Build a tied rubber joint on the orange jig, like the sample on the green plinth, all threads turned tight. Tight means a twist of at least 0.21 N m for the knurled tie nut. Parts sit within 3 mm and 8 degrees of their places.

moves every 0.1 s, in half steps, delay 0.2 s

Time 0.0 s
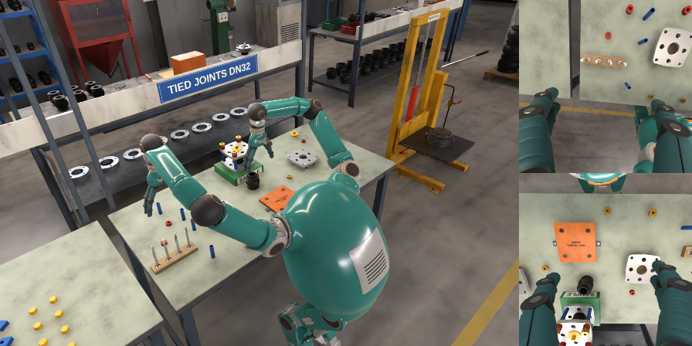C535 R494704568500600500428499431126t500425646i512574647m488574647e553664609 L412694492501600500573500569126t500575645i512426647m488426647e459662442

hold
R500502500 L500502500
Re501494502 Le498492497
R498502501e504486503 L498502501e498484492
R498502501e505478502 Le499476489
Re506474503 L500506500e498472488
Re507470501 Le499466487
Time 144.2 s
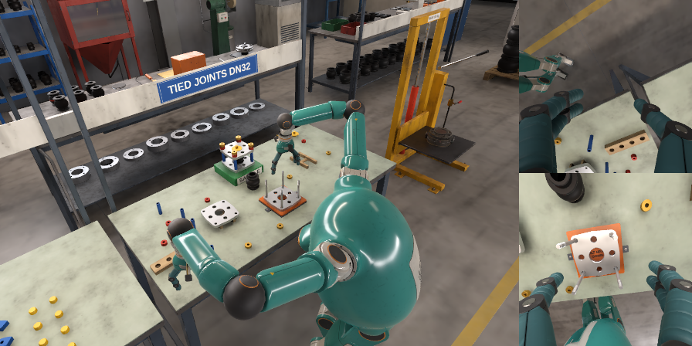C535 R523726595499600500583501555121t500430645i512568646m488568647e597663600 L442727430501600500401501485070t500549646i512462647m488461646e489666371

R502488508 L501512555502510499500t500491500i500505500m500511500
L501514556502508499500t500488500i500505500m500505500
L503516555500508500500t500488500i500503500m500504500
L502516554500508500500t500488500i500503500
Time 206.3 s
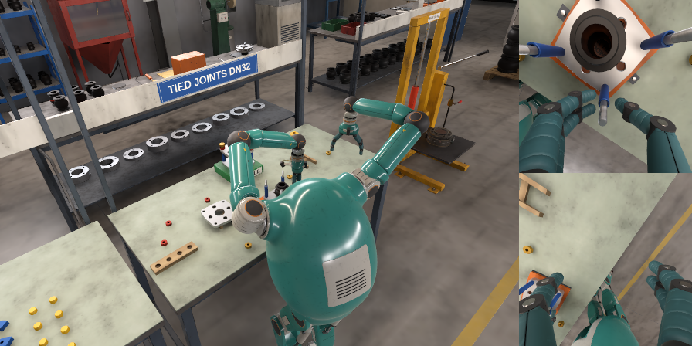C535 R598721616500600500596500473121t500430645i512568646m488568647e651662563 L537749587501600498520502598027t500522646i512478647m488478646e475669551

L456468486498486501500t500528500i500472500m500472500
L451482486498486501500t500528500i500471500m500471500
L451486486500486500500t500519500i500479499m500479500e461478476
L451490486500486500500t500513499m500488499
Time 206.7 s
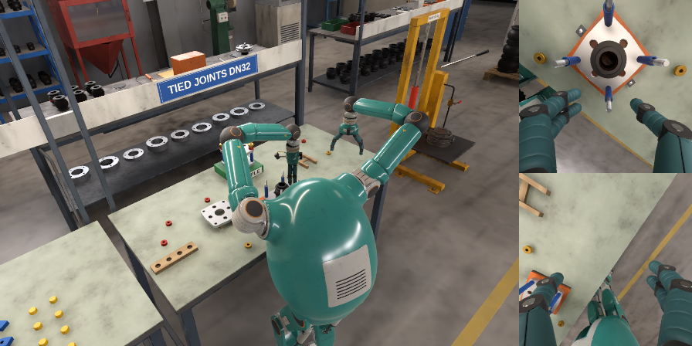C535 R598721616500600500596500473121t500430645i512568646m488568647e651662563 L530737585501600498513502599079t500549646i512453647m488453647e468662547

L453490485500486500500
L453490485500484500500
L451492486500484500500t500500499
L452494488500486500500t500499500
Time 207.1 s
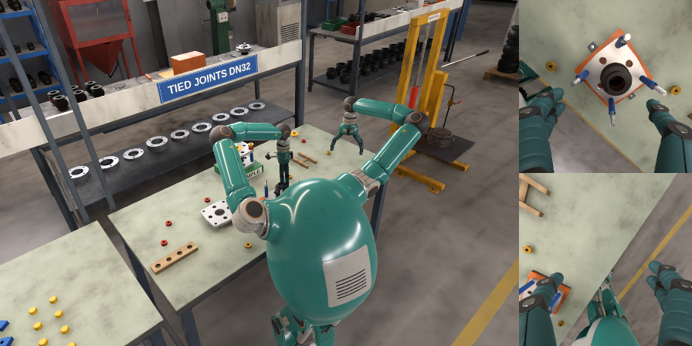C535 R598721616500600500596500473121t500430645i512568646m488568647e651662563 L519735582501600498503502600119t500569646i512433647m488433647e459658541

L452496488498486501500
L451500486499486503500
L450502484501486502500
L453504485500486500500
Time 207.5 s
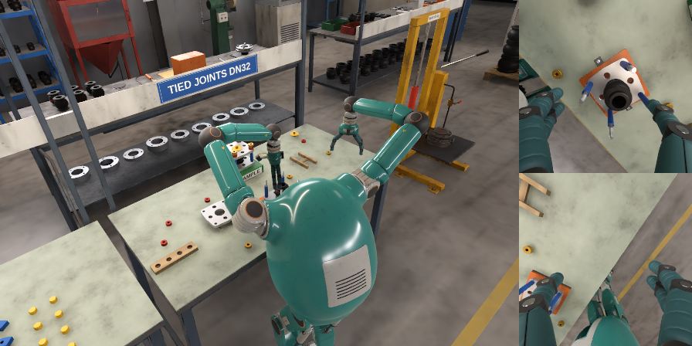C535 R598721616500600500596500473121t500430645i512568646m488568647e651662563 L509733579502600498491502600119t500569645i512433647m488432646e451656536

L454508487500484500500
L452512488500484500500
L454516487500486500500e471498473
L454518487498488501500
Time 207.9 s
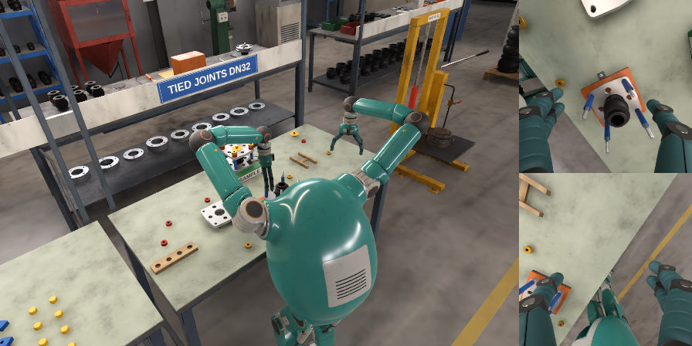C535 R598721616500600500596500473121t500430645i512568646m488568647e651662563 L498734576501600499480501598119t500569646i512433647m488432646e443656530

L456520486501488502500
L456522486501486502500
L456522488500486500500
L456522488500486500500
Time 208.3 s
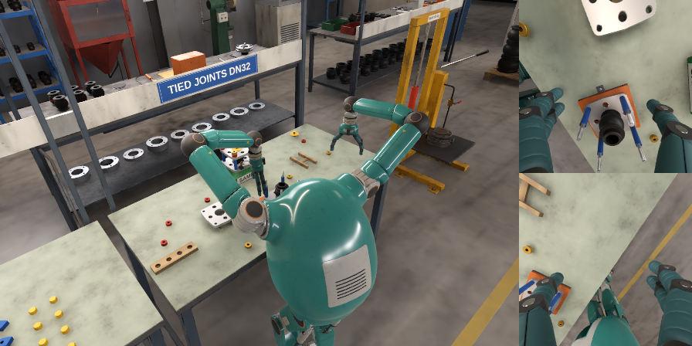C535 R598721616500600500596500473121t500430645i512568646m488568647e651662563 L488738573501600499470501595119t500569646i512433647m488432646e436657524

L455522488500486500500
L454522487498486501500
L456520486498488501500
L456520486501488502500
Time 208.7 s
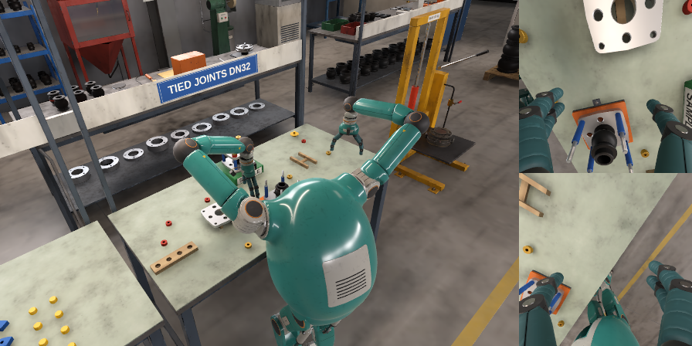C535 R598721616500600500596500473121t500430645i512568646m488568647e651662563 L479743570501600500460501592119t500569646i512433647m488432646e430659519

L456522488501486502500
L456522488500486500500
L455522488500486500500e482508476
L456520486500486500500
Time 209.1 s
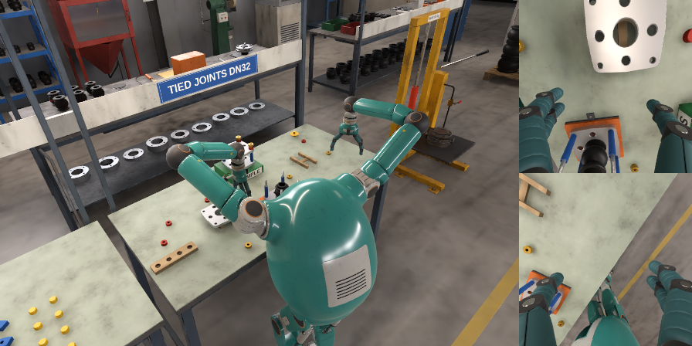C535 R598721616500600500596500473121t500430645i512568646m488568647e651662563 L469747567500600500451500587119t500569646i512433647m488432646e425662514

L456520488501488502500
L462520489501490502500
L470516491500490500500
L481508495
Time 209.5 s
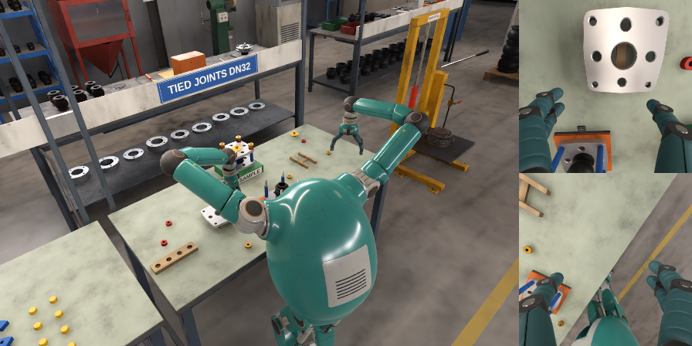C535 R598721616500600500596500473121t500430645i512568646m488568647e651662563 L460752564500600500443500582119t500569646i512433647m488432646e420664508

L492504498
L497502499
hold
hold
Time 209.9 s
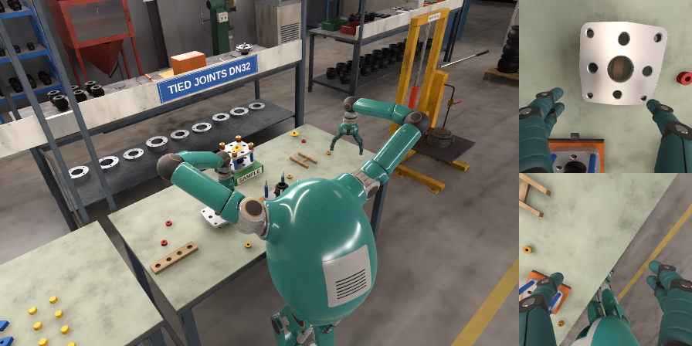C535 R598721616500600500596500473121t500430645i512568646m488568647e651662563 L455754563501600500439500579119t500569646i512433647m488432646e418665505

L489512492
L475526484
L469534481
L469534481500502500500
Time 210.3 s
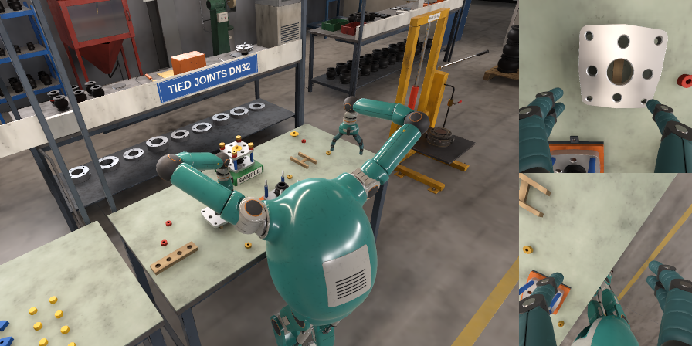C535 R598721616500600500596500473121t500430645i512568646m488568647e651662563 L453756562500600500439500580119t500569646i512433647m488432646e418666505

L472534483
L479532487
L486530492e498506501
L494526497e499506507
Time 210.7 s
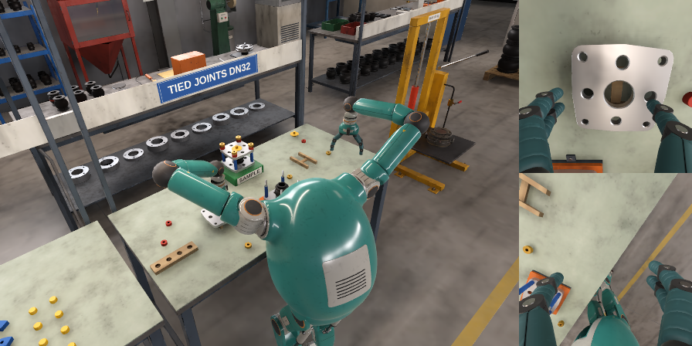C535 R598721616500600500596500473121t500430645i512568646m488568647e651662563 L447764558501600500440500580119t500569646i512433647m488432646e415670501

L500522500e500506509
L499522498
L497516499
hold
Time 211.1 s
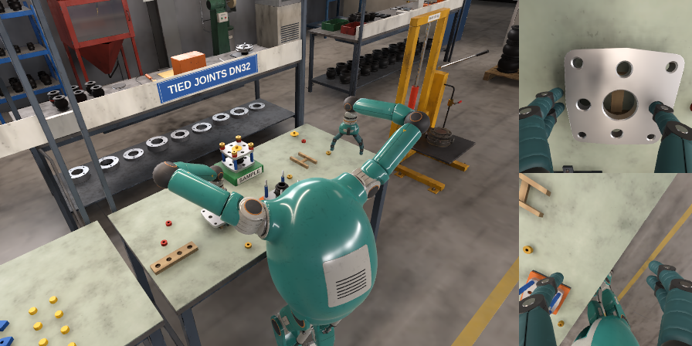C535 R598721616500600500596500473121t500430645i512568646m488568647e651662563 L446769557500600500441500580120t500569645i512433647m488432646e414671502

Lt500501500
hold
Lt500501500i500504500m500505500
Lt500499500i500505500m500506500
Lt500499500i500505500
Lt500499500i500505500m500505500
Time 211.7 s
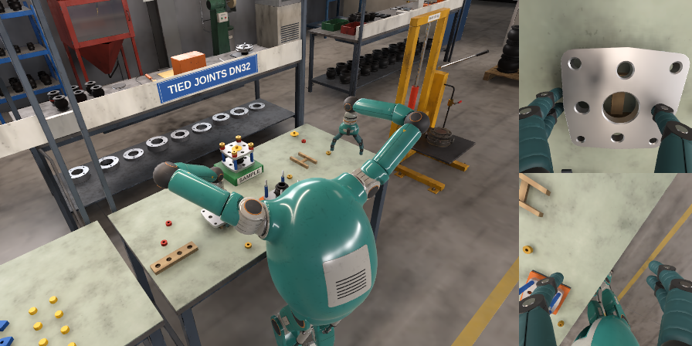C535 R598721616500600500596500473121t500430645i512568646m488568647e651662563 L446770557500600501441500581117t500569645i512434647m488435646e414672502

Lt500501500i500505500m500505500
Li500505500m500505500
Lt500492502i500504501m500505501
Lt500475503i500515502m500516502
Lt500459501i500527501m500527501
Lt500456500i500532500m500533500
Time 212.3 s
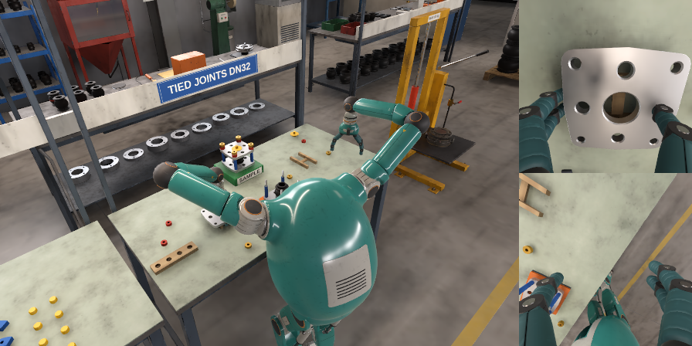C535 R598721616500600500596500473121t500430645i512568646m488568647e651662563 L446770557500600500441500581112t500569645i512440646m488441646e414672502

Lt500456499i500535499m500536499
hold
hold
L503472498500502500500
L512444500500506500500
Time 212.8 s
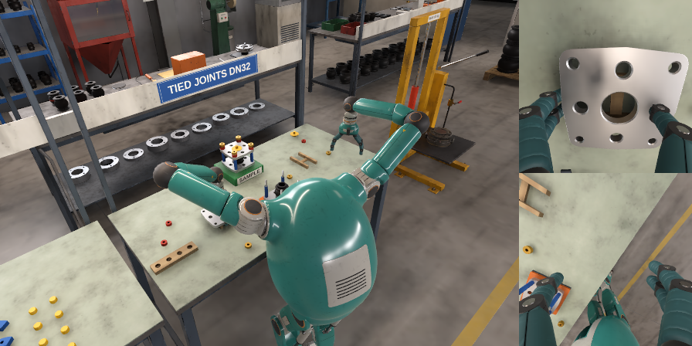C535 R598721616500600500596500473121t500430645i512568646m488568647e651662563 L446770558500600500441500581108t500565646i512440647m488440646e414672502

L537416514503520501500
L564394524503534501500
L580400529503544501500e532452525
L584412531503550501500e537454534
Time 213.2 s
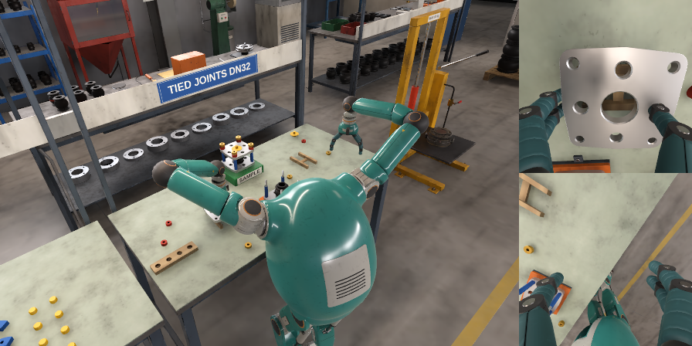C535 R598721616500600500596500473121t500430645i512568646m488568647e651662563 L451760558501600499449501586108t500565646i512440647m488440646e415669501

L584424527503550501500
L584426527503550501500
L589432528504552500500
L593442528504554500500
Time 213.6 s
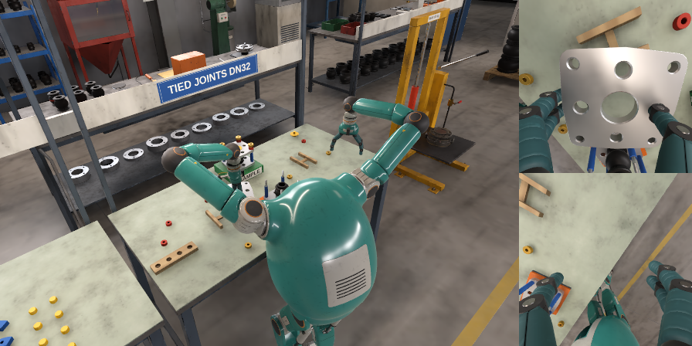C535 R598721616500600500596500473121t500430645i512568646m488568647e651662563 L468744564500600499483501599108t500565646i512440647m488440646e422661509

L597460531502558499500e555484559
L600474532502560499500e562494566
L603488532503560498500e563506568
L602494531503560498500e565510564
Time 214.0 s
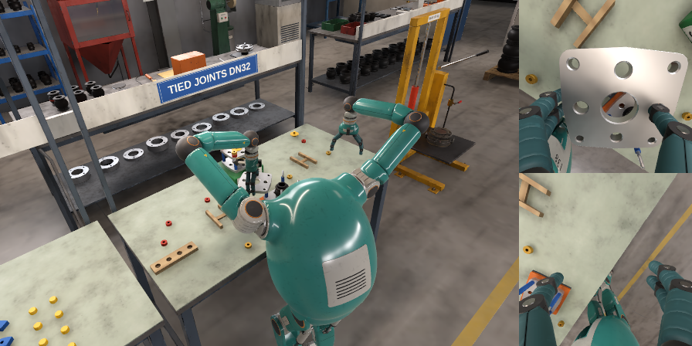C535 R598721616500600500596500473121t500430645i512568646m488568647e651662563 L488735571500600498526502597108t500565646i512440647m488440646e433657521

L599502530503558498500e568514561
L591504527505552497500e566516553
L566504520503538498500e547514536
L541500512503526498500e530508520
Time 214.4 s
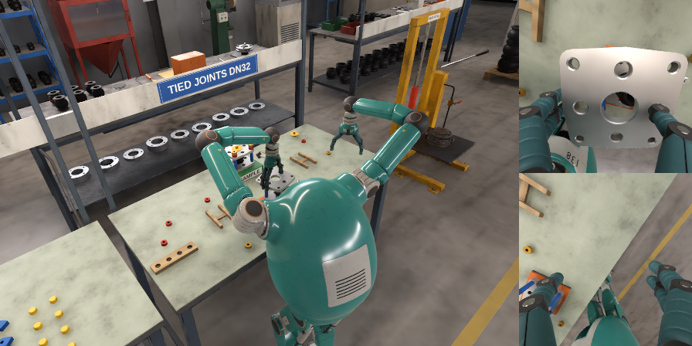C535 R598721616500600500596500473121t500430645i512568646m488568647e651662563 L510737578499600498565502576108t500565646i512440647m488440646e448660537

L519494505503514498500e511500508
L508490502503506496500e503498501
L503488501e499498498
L503490501e499498498
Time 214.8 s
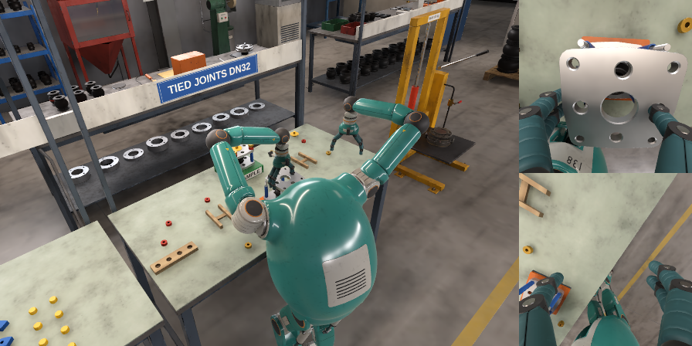C535 R598721616500600500596500473121t500430645i512568646m488568647e651662563 L518739580499600499577502564108t500565646i512440647m488440646e456663543

Le498496497
L500488500503500496500
L499488498
hold
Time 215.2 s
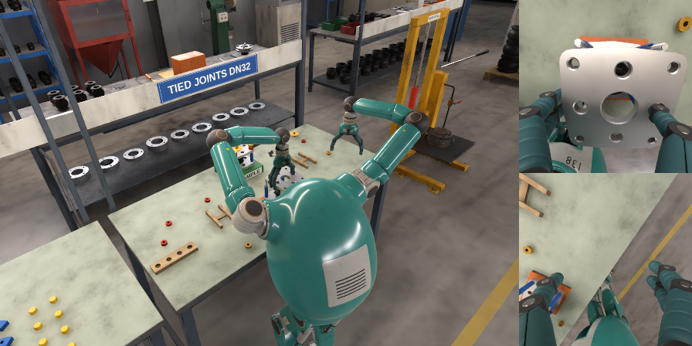C535 R598721616500600500596500473121t500430645i512568646m488568647e651662563 L518739581499600499577501564108t500565646i512440647m488440646e457663543

hold
hold
L490490510503500496500
L481492520502500495500
L478494522500500496500
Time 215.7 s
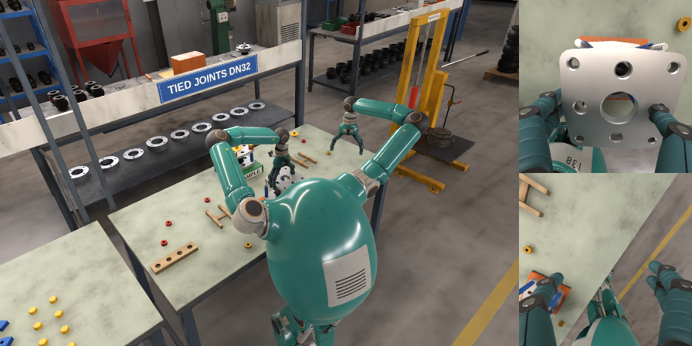C535 R598721616500600500596500473121t500430645i512568646m488568647e651662563 L518739581500600499577500563108t500565646i512440647m488440646e456663543

L484496516
L493500508
L498502501
L501502497
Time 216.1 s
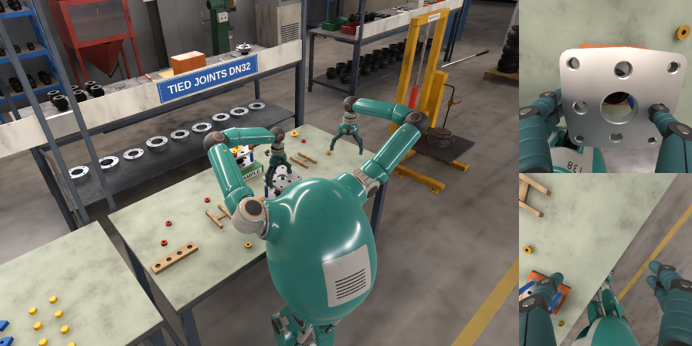C535 R598721617500600500596500473121t500430645i512568646m488568647e651662563 L514740585502600498577499563108t500565646i512440647m488440646e454666543

L501500497
L502498499
L500492500501500497500
L500488500
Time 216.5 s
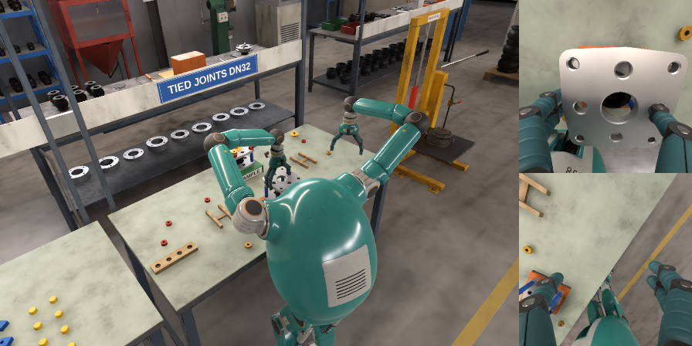C535 R598721616500600500596500473121t500430645i512568646m488568647e651662563 L514743585502600499578499563108t500565646i512440647m488440646e454667544

hold
hold
hold
L501488497
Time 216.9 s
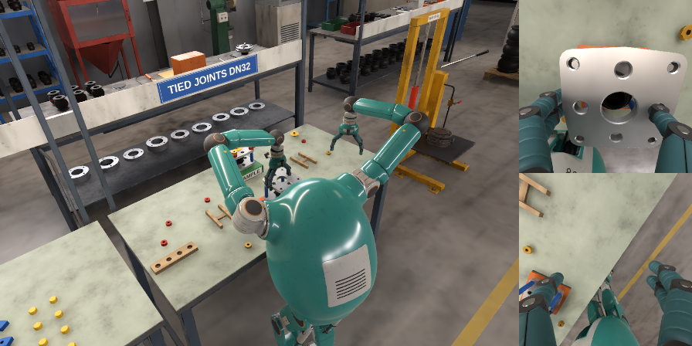C535 R598721616500600500596500473121t500430645i512568646m488568647e651662563 L514743585502600498578499563108t500565646i512440647m488440646e453668544

hold
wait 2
L502502499
L502516499e505504504
L501522497e503508505
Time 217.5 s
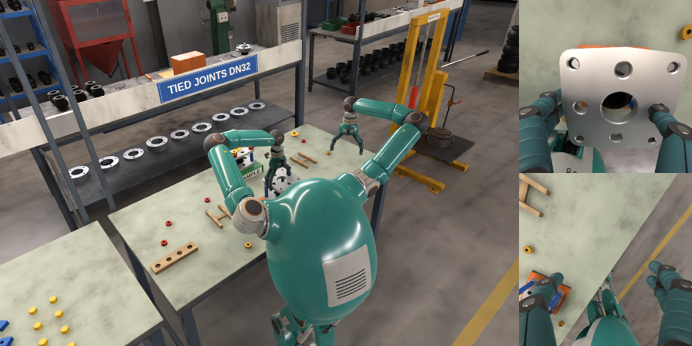C535 R598721616500600500596500473121t500430645i512568646m488568647e651662563 L514744585502600498578499563108t500565646i512440647m488440646e453668544

L499514498e503508505
L499508498e499506503
L499506498e499506503
Le498502501
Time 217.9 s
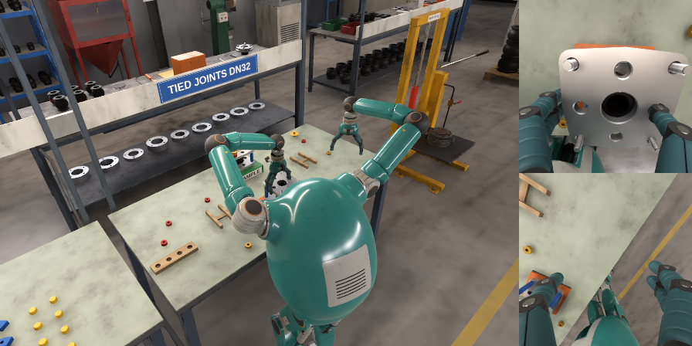C535 R598721616500600500596500473121t500430645i512568646m488568647e651662563 L514750585502600498578500563108t500565646i512440647m488440646e454670545

hold
hold
hold
hold
L502502499501500497500t500478502i500518501m500518501
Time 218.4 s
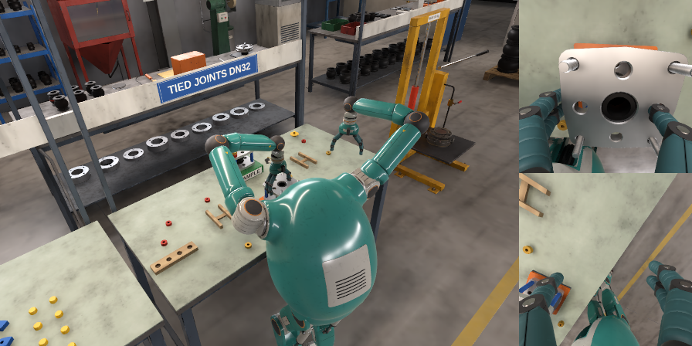C535 R598721616500600500596500473121t500430645i512568646m488568647e651662563 L514751585501600498578500563108t500565646i512440647m488440646e454671546

Lt500501500i500500501m500500501
L499502498t500502500i500499500m500499500
Lt500503500i500498500m500498500
L499502498502500499500t500503500i500497500m500497500
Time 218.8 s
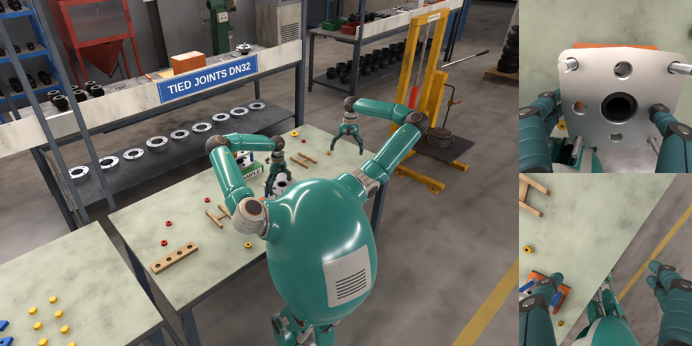C535 R598721616500600500596500473121t500430645i512568646m488568647e651662563 L514751585502600498578500563111t500566645i512438646m488438646e455671546

Lt500505500i500494500m500494500
Li500495500
hold
Lt500504499
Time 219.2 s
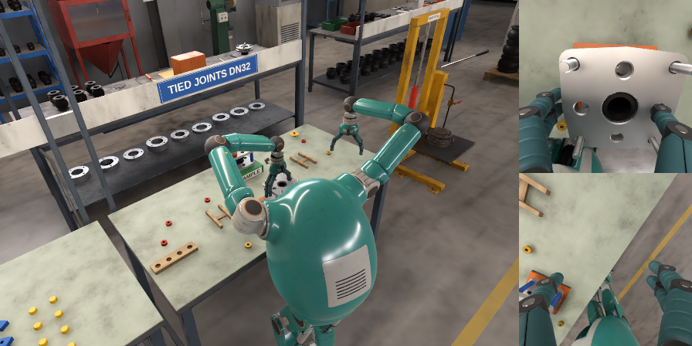C535 R598721616500600500596500473121t500430645i512568646m488568647e651662563 L514751585502600499577499563118t500568646i512433646m488433646e454671546

hold
Lt500504498
hold
hold
Lt500504498
hold
hold
hold
Lt500505499
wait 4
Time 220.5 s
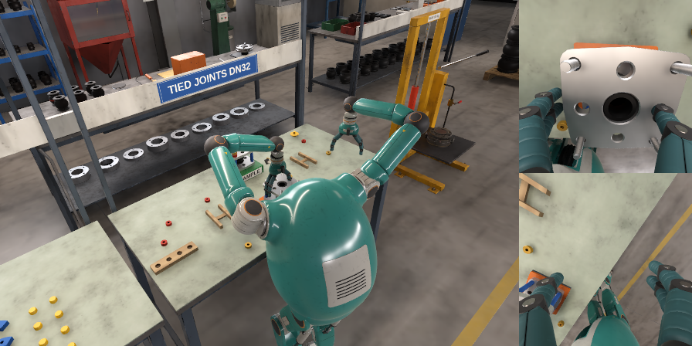C535 R598721616500600500596500473121t500430645i512568646m488568647e651662563 L514751585502600499577499563120t500569646i512432646m488431646e453671546

L503500501
hold
hold
hold
hold
hold
Lt500505498
hold
hold
hold
hold
hold
hold
hold
Lt500505499
hold
hold
hold
hold
hold
Lt500506498
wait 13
Lt500506497
hold
hold
hold
hold
hold
hold
Lt500505499
hold
hold
hold
hold
hold
Lt500505499
hold
L503496501
L501476502
L499450503t500504499i500504501m500505501
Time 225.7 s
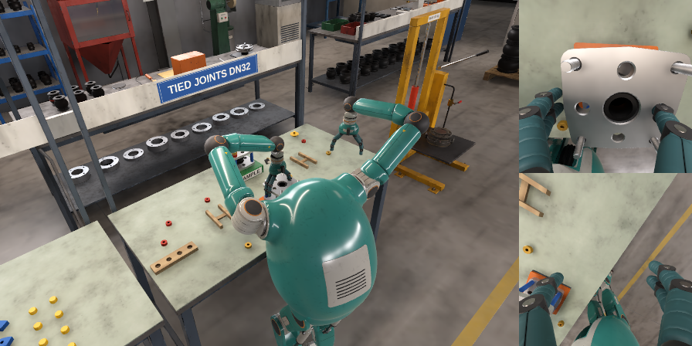C535 R598721616500600500596500473121t500430645i512568646m488568647e651662563 L514751584502600498577499563121t500570646i512432646m488431646e454671546

L484436504502496499500t500501499i500513500m500513500
L464440506500490500500
L448460506500486500500t500498500i500511500m500512500
L441478505500484500500i500512500m500512500e467484473
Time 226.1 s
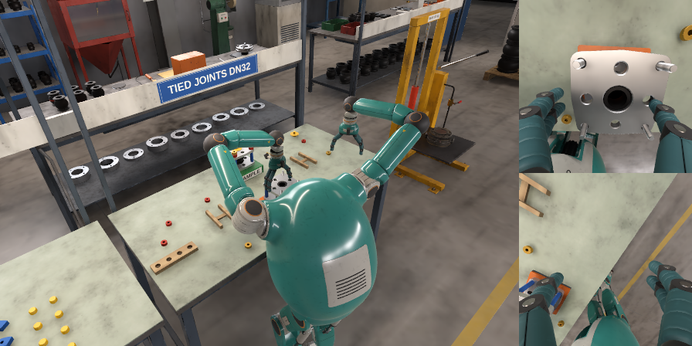C535 R598721616500600500596500473121t500430645i512568646m488568647e651662563 L513742585502600499577499564120t500572645i512436647m488436647e452667543

L438488504500482500500i500512500m500513500
L438492507501482502500i500512500m500512500
L438498507499482503500i500512500m500512500
L438504507498482501500i500512500m500512500
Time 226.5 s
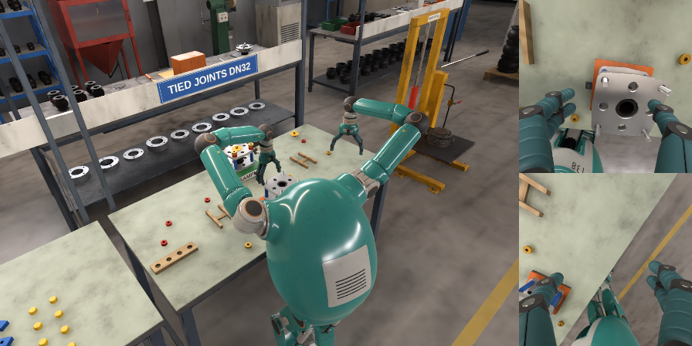C535 R598721616500600500596500473121t500430645i512568646m488568647e651663563 L501736586503600499569499573102t500570645i512451647m488451647e445664537

L438510507500482500500i500512500m500512500
L439516506501484502500t500497501i500503500m500502500
L444522506501484502500t500486501i500502500m500502500
L444524506500484500500t500488500i500503500m500502500
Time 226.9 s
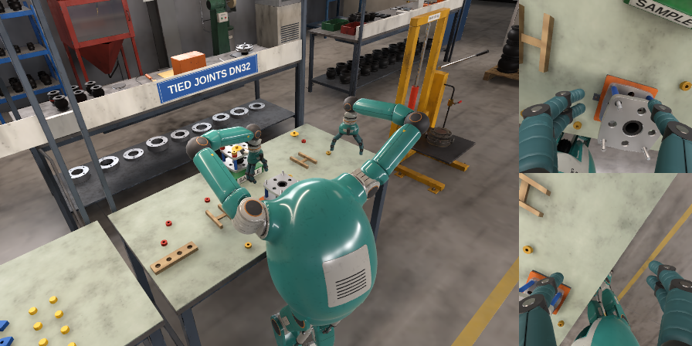C535 R598721616500600500596500473121t500430645i512568646m488568647e651663563 L488737588502600499558499581089t500570645i512464647m488465647e438665532

L444526506500484500500t500483499i500505500m500505500
L445528508499484503500t500482499i500505500m500505500
L447528507499484503500t500483500i500504500m500504500e483508486
L446526505500484500500t500486500
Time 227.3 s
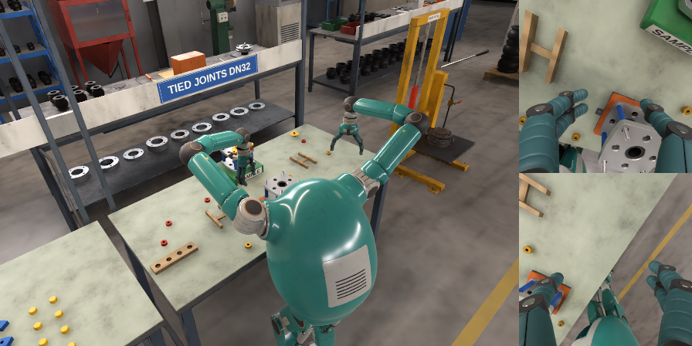C535 R598721616500600500596500473121t500430645i512568646m488568647e651663563 L475742589502600500548499588072t500557646i512468647m488468647e432668529

L444526506500484500500t500488500
L444530506500484500500t500488500
L444526506501484502500t500498500i500503500m500503500
L446526505501484502500t500495499i500506499m500506499
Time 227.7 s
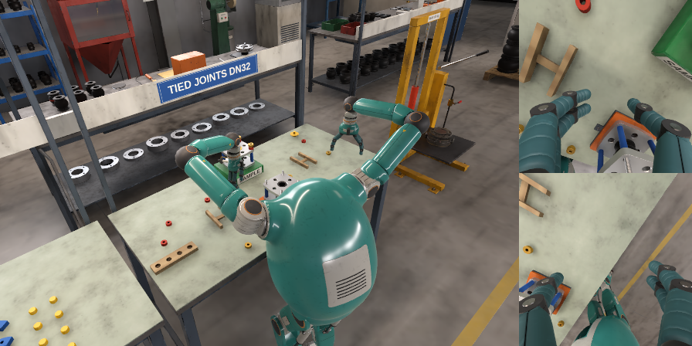C535 R598721616500600500596500473121t500430645i512568646m488568647e651662563 L463748590501600500537500593050t500539646i512472647m488472647e428671526

L446526505501484502500t500499500i500500499m500501500
L444528506500484500500t500494499i500502499m500502499
L444528506500484500500t500497500i500497500m500497500
L444528506498484501500
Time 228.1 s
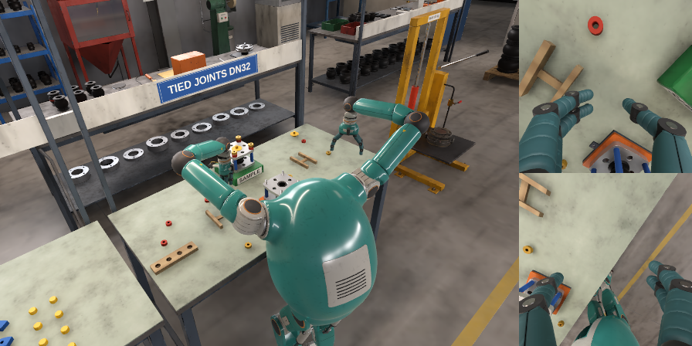C535 R598721616500600500596500473121t500430645i512568646m488568647e651662563 L451753591501600500526500597040t500532645i512475646m488475646e425675524

L444528506499484503500
L447528507501486502500
L455522505501488502500
L463516502500490500500e498506501
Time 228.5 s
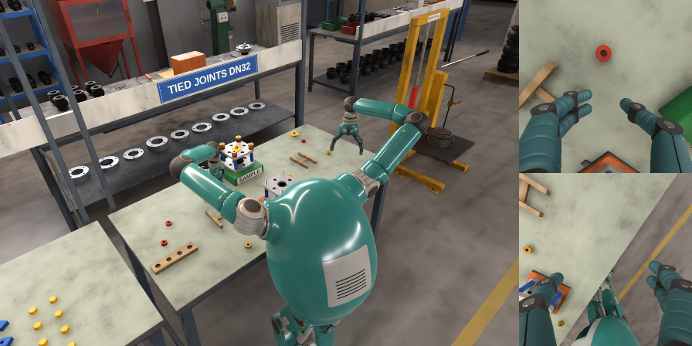C535 R598721616500600500596500473121t500430645i512568646m488568647e651662563 L439759593501600499514501599039t500529645i512473646m488473646e422679523

L479510503500494500500
L492504502
L498502501501498502500
hold
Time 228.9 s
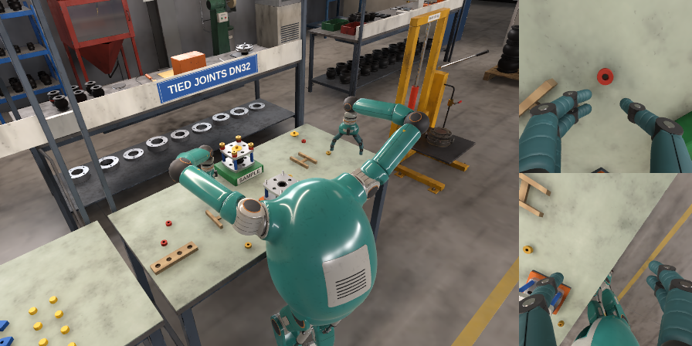C535 R598721616500600500596500473121t500430645i512568646m488568647e651662563 L431763593501600500506500600040t500529645i512473646m488473646e422682523

L500500500500500500500
hold
hold
L484512500
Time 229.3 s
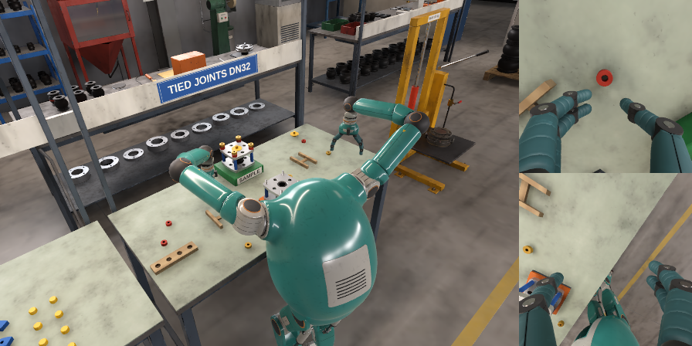C535 R598721616500600500596500473121t500430645i512568646m488568647e651662563 L431764594500600500506500600040t500529645i512473646m488473646e422682523

L470526499
L468532500
L473532501
L485528502
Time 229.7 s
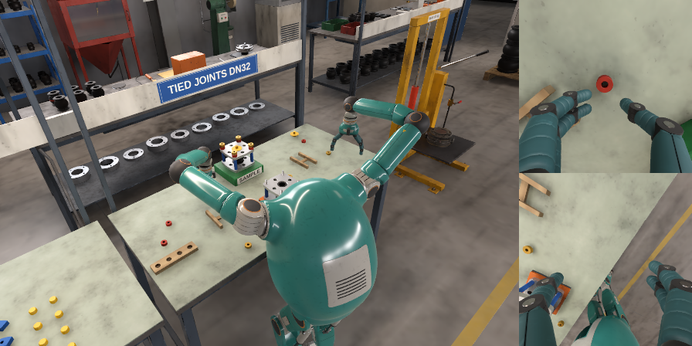C535 R598721616500600500596500473121t500430645i512568646m488568647e651662563 L428766593500600500506500600040t500529645i512473646m488473646e421684523

L496524500
L500512500
hold
Lt500497501i500503501m500503501
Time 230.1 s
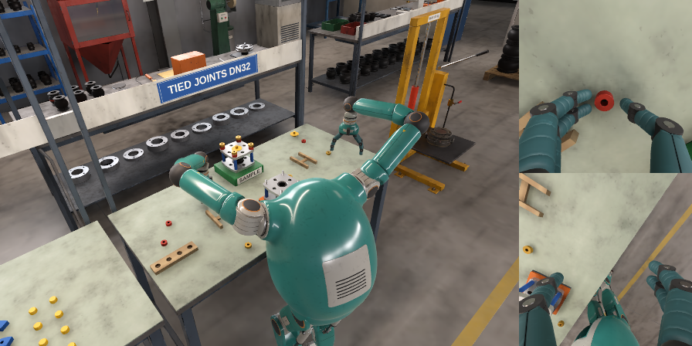C535 R598721616500600500596500473121t500430645i512568646m488568647e651662563 L424772594500600500506500600040t500529645i512473646m488473646e421687524

Lt500489501i500510501m500511501
Lt500492498i500505499m500506499
L500504500t500479492i500516495m500517495
Lt500468483i500526489m500526489
